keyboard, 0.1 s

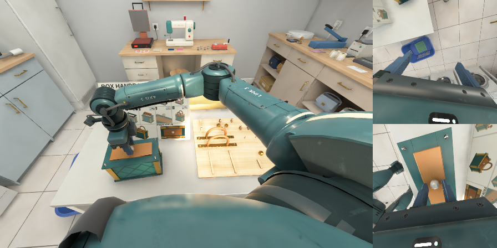R -209 418 285, 0 100 1, -17 -1 99, 34. L -547 151 125, 0 100 0, -39 0 -92, 110. Base. Head -29 46. Camera 577, 0 72 70, 100 0 0

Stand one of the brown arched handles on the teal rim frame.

R> d2 r9 w1 x3
